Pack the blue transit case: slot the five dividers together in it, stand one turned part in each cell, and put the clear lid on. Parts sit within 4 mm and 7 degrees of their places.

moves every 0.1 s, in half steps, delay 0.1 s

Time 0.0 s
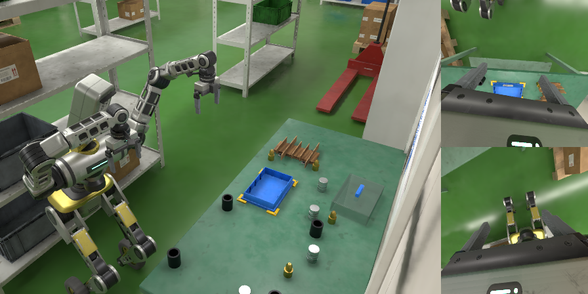C535 R409710526500600500436500423110e355669480 L484687597500600500564500577110e429667629

hold
R500496500 L500496500
R500486500e500486500 L500486500e500486500
R500474500e500472500 L500474500e501472502
R500462500e500460500 L500462500e500462500
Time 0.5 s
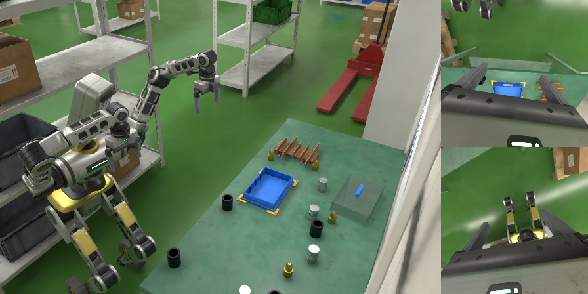C535 R409708525500600500436500423110e355668480 L484685597500600500564500577110e429666628

R500452500e501458502 L500452500e501458496
R500448500e501456502 L500448500e500456494
R500452500e501456502 L500452500e498454494
R500456500e500458500 L500456500e499456498
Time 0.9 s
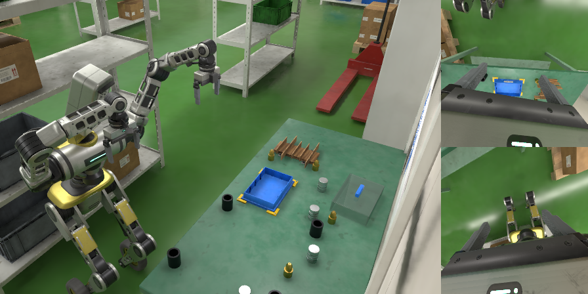C535 R409697525500600500436500424110e355659480 L484675597500600500564500577110e429657628

R500460500e500458500 L500460500e501458502
R500460500e500458500 L500460500e501460502
R500460500e500458500 L500460500e500458500
R500460500e500458500 L500460500e501460502
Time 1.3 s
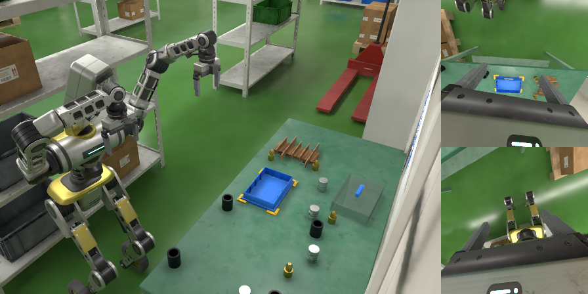C535 R409688525500600500436500423110e355650481 L484666597500600500564500577110e429647628

R500458500e500458500 L500458500e500458500
R500458500e500458500 L500458500e500458500
R500460500e500458500 L500460500e501460502
R500460500e500460500 L500460500e501460502
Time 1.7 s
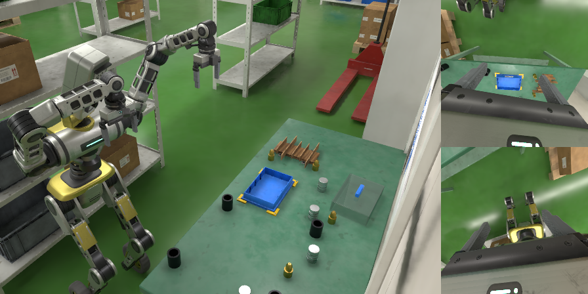C535 R409680525500600500436500423110e355641481 L484658597500600500564500577110e429638627

R500462500e499460498 L500462500e499460502
R500472500e501462496 L500472500e498462509
R500486500e501476496 L500486500e498476509
hold
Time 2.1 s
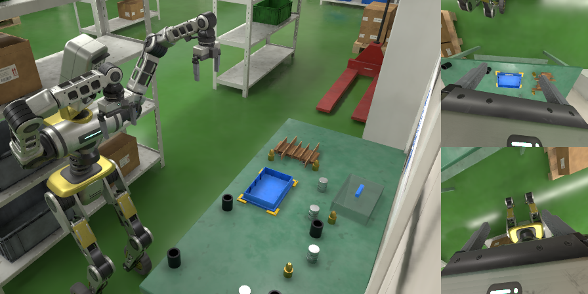C535 R409673525500600500436500423110e355632480 L484650597500600500564500577110e429630628

hold
L500498500
hold
hold
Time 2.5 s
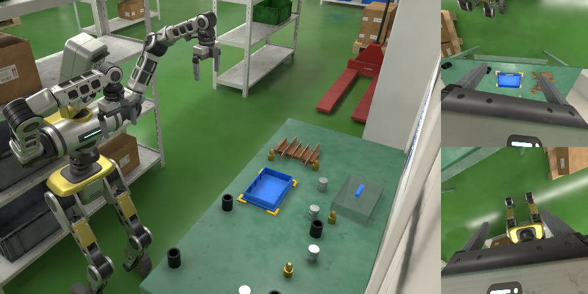C535 R409672525500600500436500424110e355631480 L484650597500600500564500577110e429629629

B501500503
B503500510
B506500519
L501500502 B509500529
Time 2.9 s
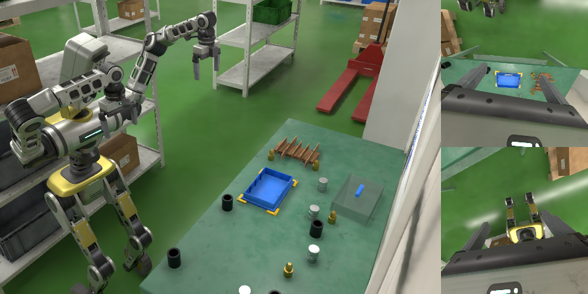C535 R410672526500600500437500422110e356631480 L484650599500600500562500578110e429629629

B512500539
R501500502 B514501548
L501500502 B517501556
B519501563
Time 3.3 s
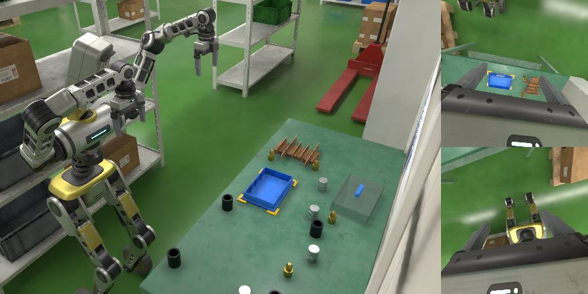C535 R419672531500600500447500415110e370631478 L483650612500600500552500585110e425629635

B521501568
L500500500 B522502573
B523502577
B524502580
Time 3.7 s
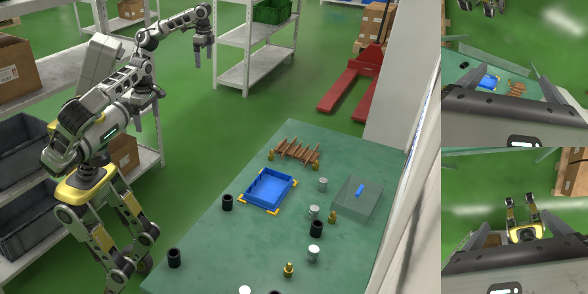C535 R431672539500600500463500407110e395631478 L480650631500600500536500593110e417629643

B525502581
B525502581
B524502580
B523501577
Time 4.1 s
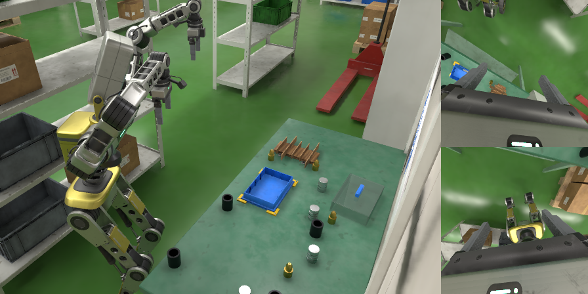C535 R446672555500600500490500400110e424631485 L468650657500600500509500600110e406629651

B522501574
B521501569
B519501563
B517501556
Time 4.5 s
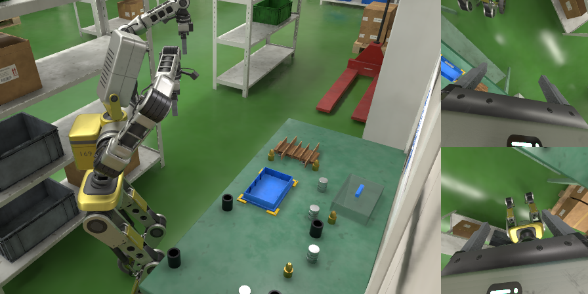C535 R454672570500600500512500401110e448631498 L453650674500600500488500599110e393629655

B514501548
B512501540
B509500531
L502500499 B506500521
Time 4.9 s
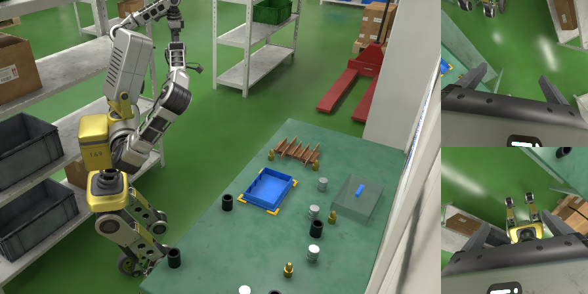C535 R457672581500600500525500403110e462631509 L442650684500600500474500597110e385629657

B503500511
R499500498 L501498498 B505500503
B515500500
R504500499 B531500500
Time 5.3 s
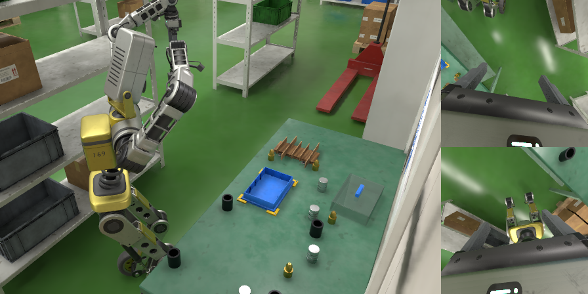C535 R458672583500600500528500404110e466631513 L440649685500600500471500596110e383629657

B545500500
B553500500
B555500500
B551500500
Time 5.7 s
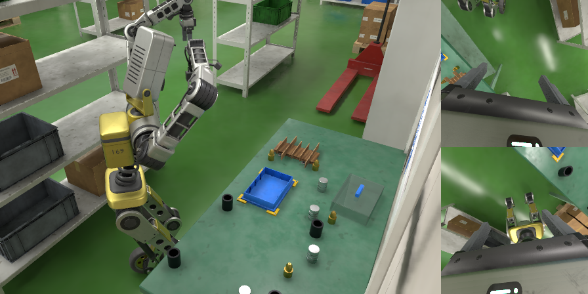C535 R478672589500600500528500404110e483631517 L460650691500600500471500596110e400629662

B542500500
B529500500
B513500500
B503500495
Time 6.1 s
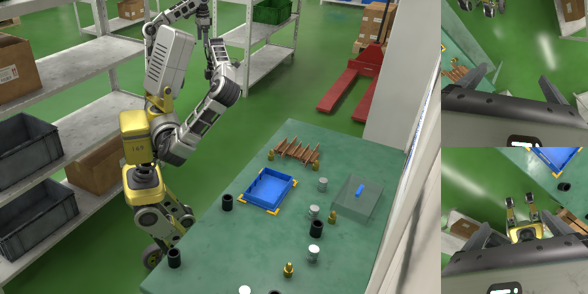C535 R494672594500600500528500404110e501631523 L476650696500600500471500596110e418629667

B502500486
B506500474
L508502500 B511500463
B515499453
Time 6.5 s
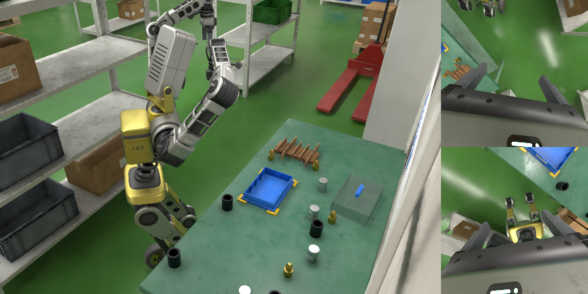C535 R496672590500600500523500403110e501631521 L484649694500600500476500597110e423629668

B518499445
R501500498 B520499437
L502500499 B521499430
B522498425
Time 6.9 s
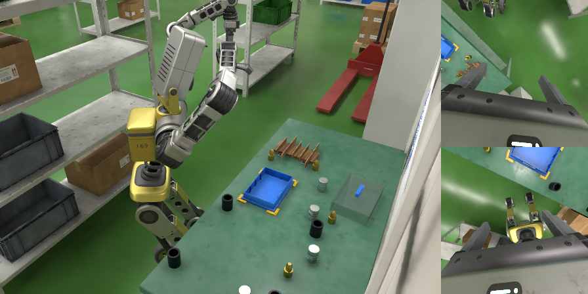C535 R507672580500600500506500400110e499631511 L513650683500600500494500600110e447629669

L501500498 B523498423
B524498422
B524499421
B523499423
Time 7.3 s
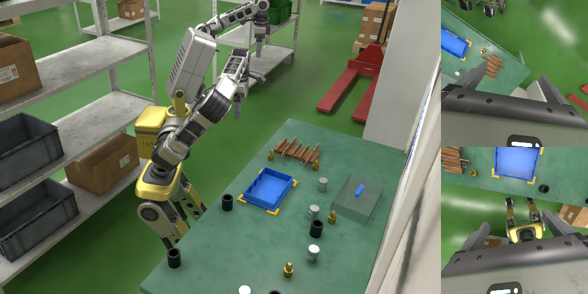C535 R517672563500600500482500402110e494631497 L547650662500600500517500599110e479629663

B522498427
B520498432
B518499438
B516500446
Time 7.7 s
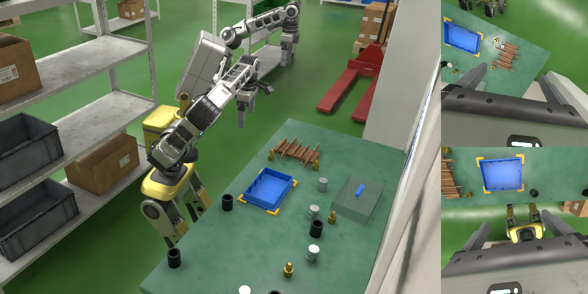C535 R522672547500600500464500407110e486631486 L571650639500600500536500593110e508629651

L499500502 B514500455
L499500502 B511499465
B507499476
B503500488
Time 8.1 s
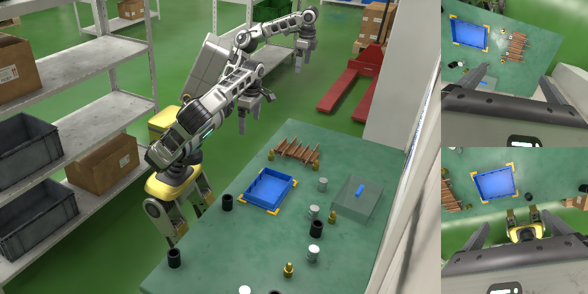C535 R525672535500600500451500413110e480631480 L585650619500600500548500588110e525629640

R499500504 L497500505
hold
hold
hold
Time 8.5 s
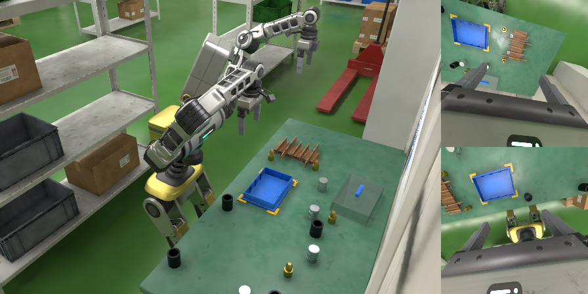C535 R524672534500600500449500414110e479631480 L587650617500600500550500586110e527629639

L500500500
L500502506
L501504516498502501500
L502510530498506499500
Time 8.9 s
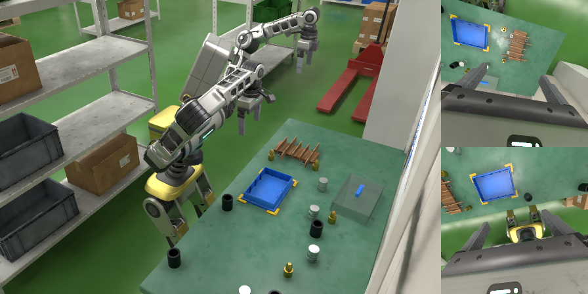C535 R524672534500600500449500414110e479631480 L587650618500600500550500586110e527629640

L504518549496508499500e490514532
L502526564496510499500e486520539
L501536577494514500500e485528550
L501548583491520498500e485538558
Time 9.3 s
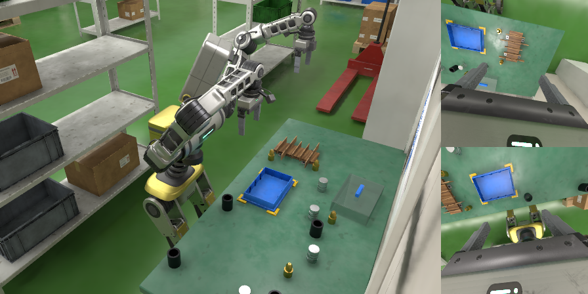C535 R524672534500600500449500414110e479631480 L587654629501600496556503583110e525632646

L502562587489524499500e487548562
L501578585490530501500e491558563
L503594576490536501500e495568562
L505608563488544501500e500578558
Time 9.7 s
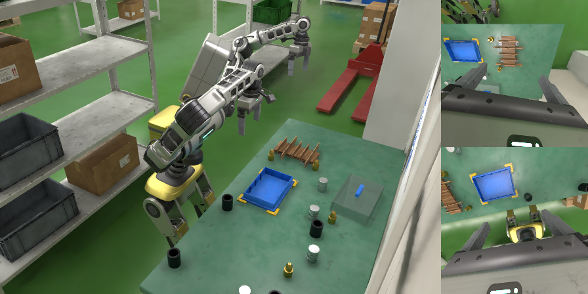C535 R524672534500600500449500414110e479631480 L587669647499599488572509569110e522642659

L509620545488552501500e509586552
L512628521487560499500
L517632495487566498500
L521628471488570495500e531590520
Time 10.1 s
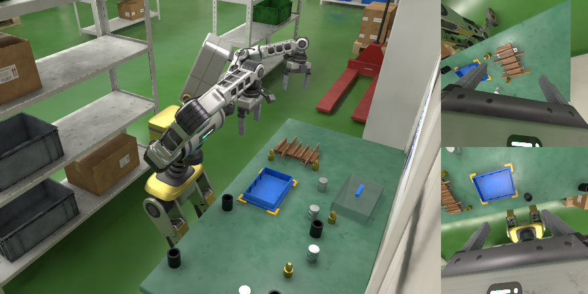C535 R524672534500600500449500414110e479631480 L589696655493598480593514534110e524661671

L524616454490568495500e542592509
L527598442492560494500e547582497
L528580438496544495500e547568489
L527562436501530496500e545552483
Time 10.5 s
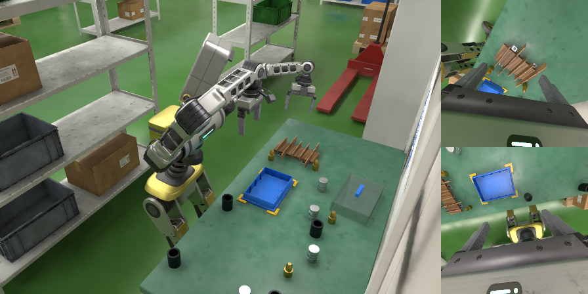C535 R525672534500600500449500414110e479631480 L595720645486596478599511487110e532680673

L527548436505524495500e545538477
L527536436507522494500e544530473
Re498498501 L527524436509520493500e545524468
L528514438510518491500e543516469
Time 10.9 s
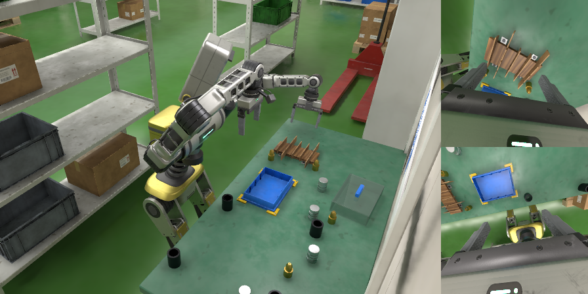C535 R524672534500600500449500414110e479631480 L601729631486598484595508469110e542689668

L529504440511518488500e541508468
Re499498498 L526500445511518488500e535500469
Re500502500 L524496452509516487500e530494473
L520492459509514489500e525496478
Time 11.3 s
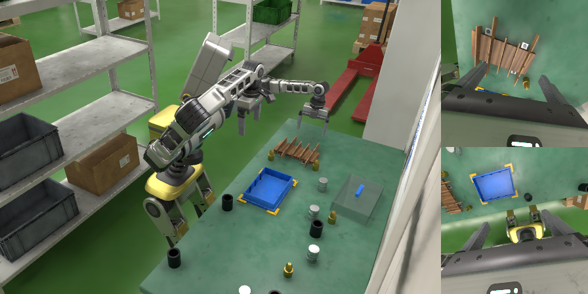C535 R525672534500600500449500414110e478631480 L607730618493599493590504457110e551691661

L516492468508512491500e520496482
L512492476506510492500e516494485
L510492483504506493500e511494488
L504496491e507498494
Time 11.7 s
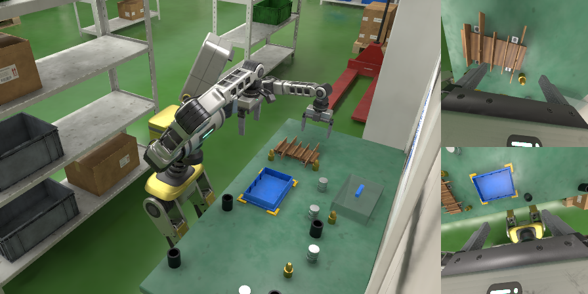C535 R524672534500600500449500414110e478631480 L610728612499600499586500450110e556690657

Le503500497
L500500500500500500500
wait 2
L500524500500500500460
L498548499500500500460
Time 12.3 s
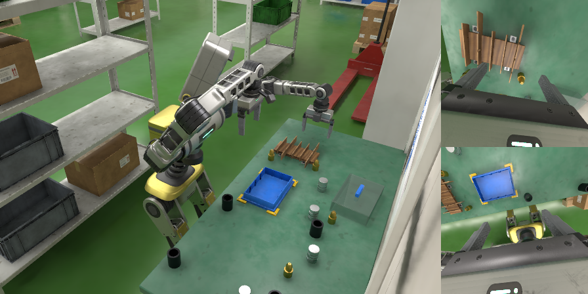C535 R524672534500600500449500414110e478631480 L611728611500600500586500449110e556690656

L498562501500500500460
L500560500500502500460
L500552500500502500470
L500542500
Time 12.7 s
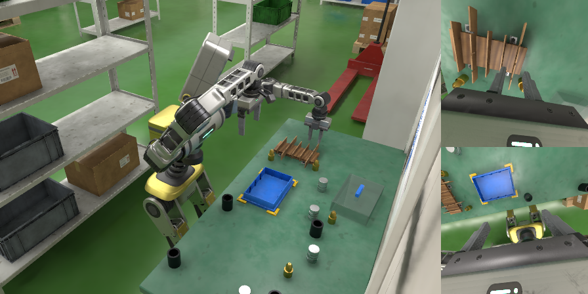C535 R524672534500600500449500414110e478631480 L610740611500600500586500449030e555692657

L498534501
L498526501
L500514500
hold
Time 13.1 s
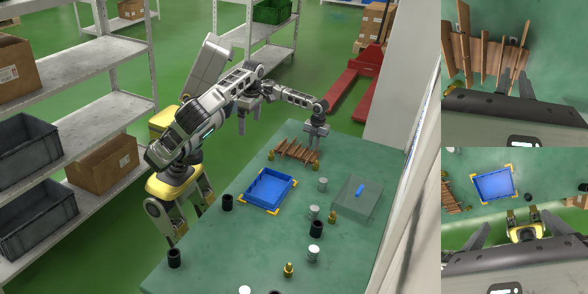C535 R524672534500600500449500414110e478631480 L610748611500600500586500449020e555694657

hold
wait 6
L503514495
L504530491
L502540493
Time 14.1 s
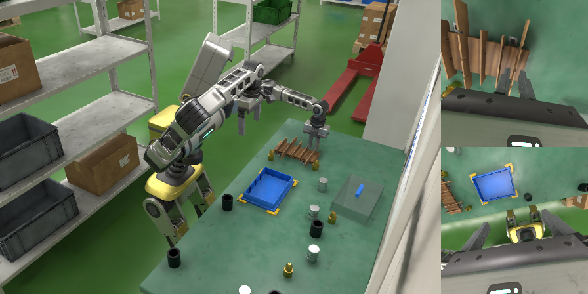C535 R524672534500600500449500414110e478631480 L610749611500600500586500449020e555694657

L501540498
L500526500
hold
hold
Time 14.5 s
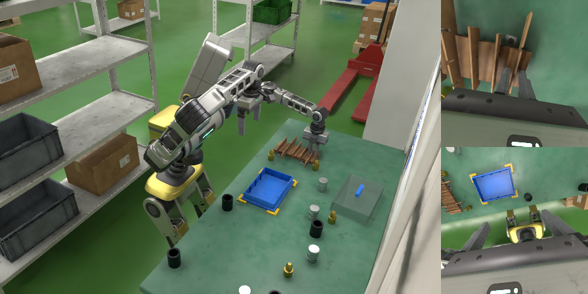C535 R525672534500600500449500414110e478631480 L611757610500600500586500449020e556696656

hold
L500500500500500500481
hold
hold
hold
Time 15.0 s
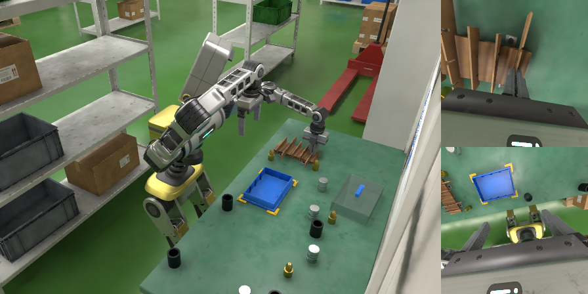C535 R524672534500600500449500414110e478631480 L611757610500600500586500449003e556696656

L500484500
L498454499e502484501
L485432484
L463430459
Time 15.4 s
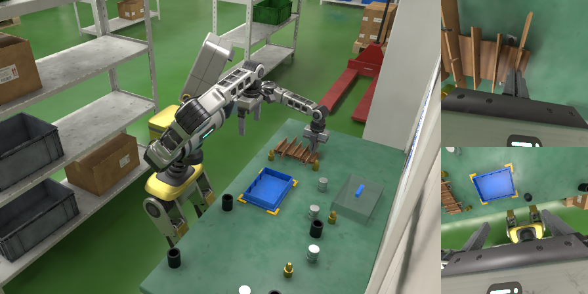C535 R525672534500600500449500414110e478631480 L611754610500600500586500449002e556694656

L445448439
L433468426499500502500
L427484419
L424492418
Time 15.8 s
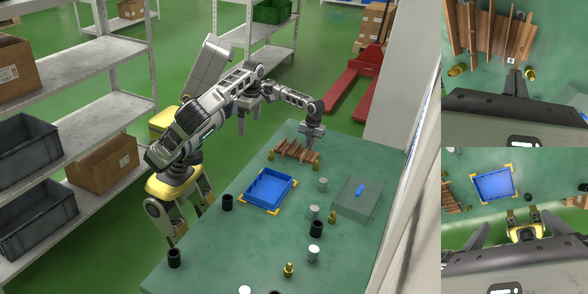C535 R524672534500600500449500414110e478631480 L602741600500600500586500449002e557693655

L424498418
L427500419499500502500e528498461
L427500419497500503500
L424500418
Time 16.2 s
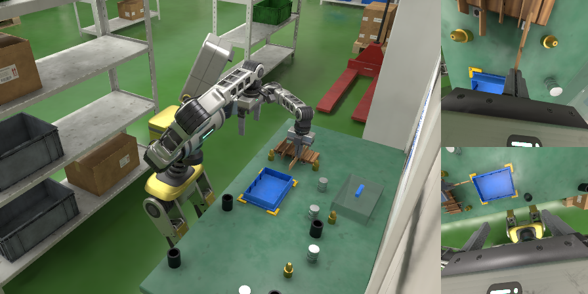C535 R524672534500600500449500414110e478631480 L584740580499600499586500449002e562693648

L424502418
L426502417
L430504422498498501500e530504423
L434506429e524502424
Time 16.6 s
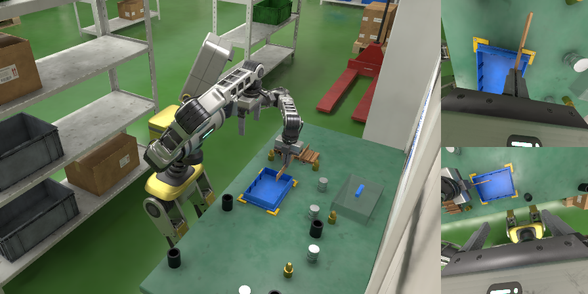C535 R524672534500600500449500414110e478631480 L568740562499600498586500449002e569694634

L446508441497500503500e516506433
L458514454e510506449
L473520470
L488522487
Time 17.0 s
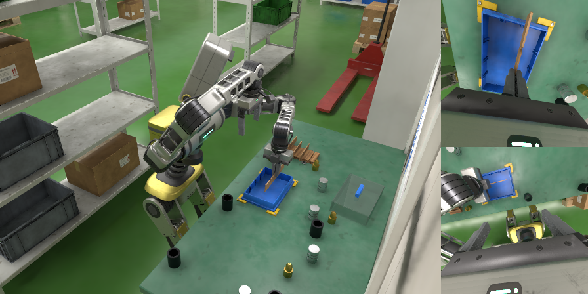C535 R524672534500600500449500414110e478631480 L556742549498600497586501449002e573695620

L499518498
L500510500
hold
L500500500
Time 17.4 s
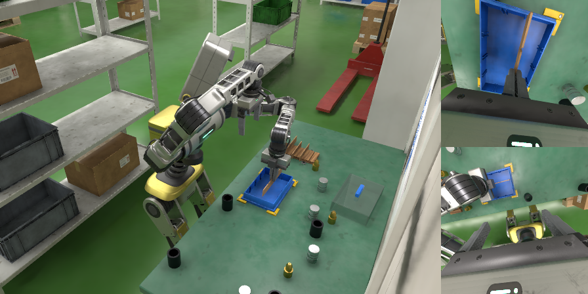C535 R525672534500600500449500414110e478631480 L554746547497600497586500449002e574697619

hold
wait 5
L502508499
L502516499
L502516501
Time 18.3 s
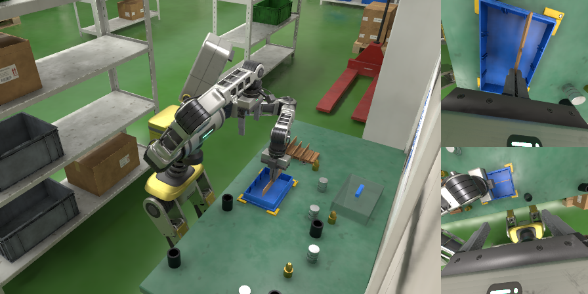C535 R524672534500600500449500414110e478631480 L555746547498600497586500449002e574697619

L501510504
L501510502501500498500
L500516500503500497500
L499524498505500496500
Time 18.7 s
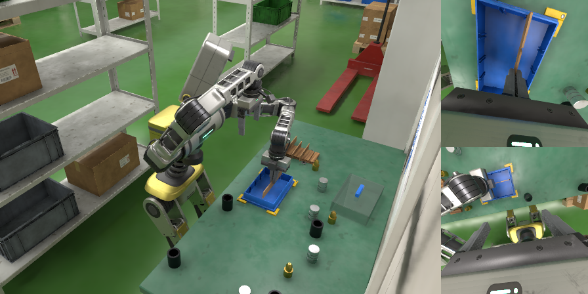C535 R524672534500600500449500414110e478631480 L555749547498600497586500449002e573699619

L499530498505500496500
L499530498
L498524499
L500516500
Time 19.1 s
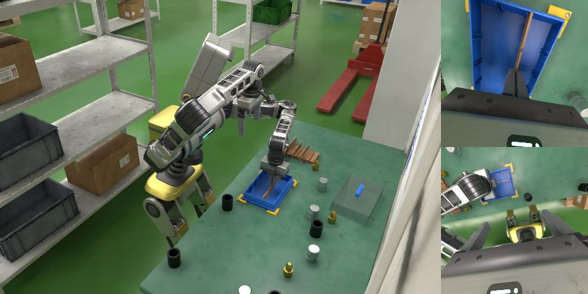C535 R524672534500600500449500414110e478631480 L555754547500600500586500449002e573701617

L500510500
hold
hold
L500502500500500500517
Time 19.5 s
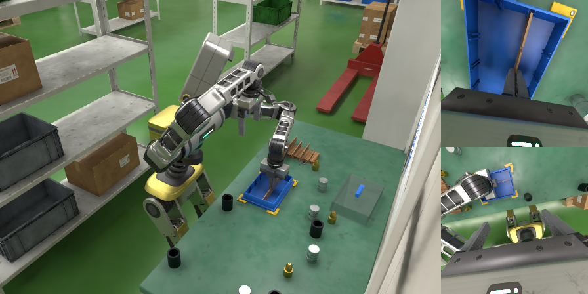C535 R524672534500600500449500414110e478631480 L555757547500600500586500449002e573702617

hold
hold
hold
R495508489 L500482500
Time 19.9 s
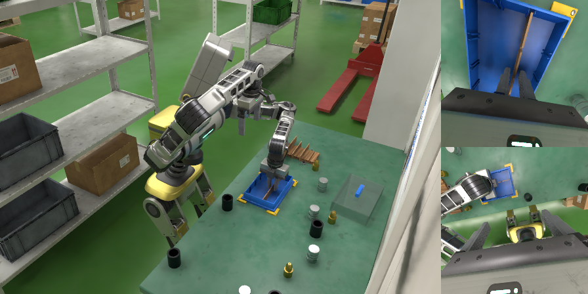C535 R524672534500600500449500414110e478631480 L555757547500600500586500449019e573702617

R483522470 L500452500
R473536449 L507438519
R467546437 L520444555
R466550431 L532464584
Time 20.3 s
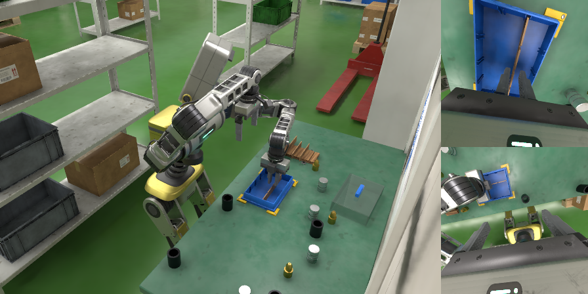C535 R522675530500600500449500414110e475633473 L555751547500600500586499449019e574699618

R463552427e453532437 L538484597
R462554426e448534440 L541496601
R463556427e448540442 L542498602
R463558429e449546446 L540500603
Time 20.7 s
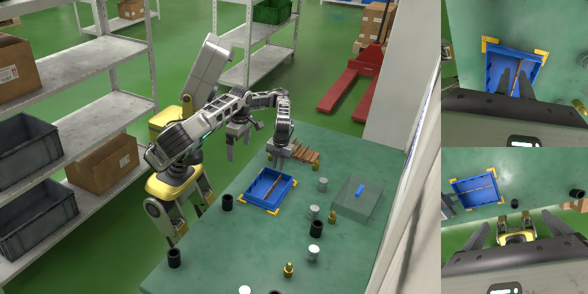C535 R514688512501600500449501414110e465640459 L563744568500600499586499449019e567695640

R464562431e448550450 L540502603
R467566435e450552456 L540500603
R468570440e452554462 L542500602
R472574446e455554467 L542500602
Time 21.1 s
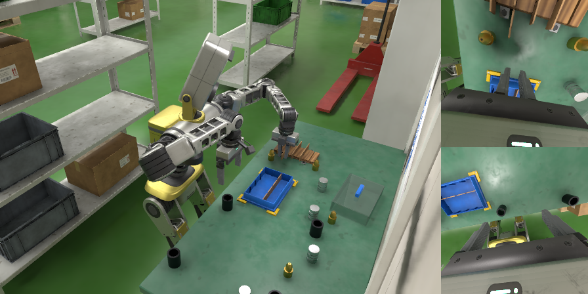C535 R506702498500600501449501414110e454651447 L571744591500600499586500449019e552692660

R476580451e459554472 L540500603
R480580460 L539502599
R486576473 L537504591
R491566484 L530508575
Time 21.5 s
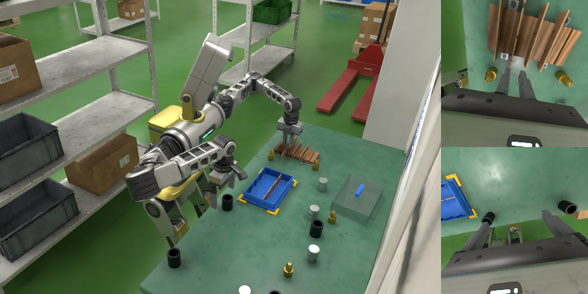C535 R501719487500600501449501414110e445663441 L580744613500600499586499449019e537689671

R496554493 L522516554502500499500
R499536496 L513522532
R499516498 L506526513
L501520502
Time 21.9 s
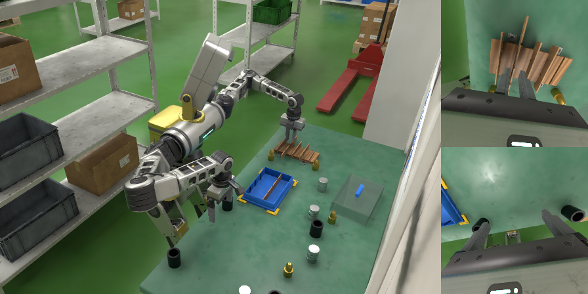C535 R499730485500600500449500414110e444669439 L585748625500600500586500449019e532688674

hold
hold
hold
L500510500
